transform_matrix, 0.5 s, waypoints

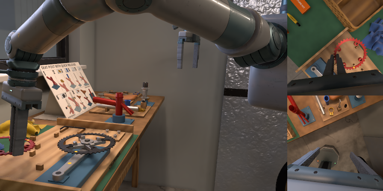R 509 -113 1088, 0 0 -100, 0 -100 0, 128. L 458 735 896, 4 11 -99, 100 -1 4, 11. Camera -173 958 1158, 66 -73 -18, -73 -68 4
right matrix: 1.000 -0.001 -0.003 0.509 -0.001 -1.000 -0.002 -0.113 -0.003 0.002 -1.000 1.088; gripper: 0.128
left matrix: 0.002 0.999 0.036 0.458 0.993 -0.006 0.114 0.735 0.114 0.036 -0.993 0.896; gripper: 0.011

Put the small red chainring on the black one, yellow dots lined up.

right matrix: 1.000 -0.002 -0.002 0.510 -0.002 -1.000 -0.001 -0.113 -0.002 0.001 -1.000 1.087
left matrix: 0.780 0.625 0.025 0.456 0.622 -0.779 0.080 0.729 0.070 -0.046 -0.997 0.922; gripper: 0.000
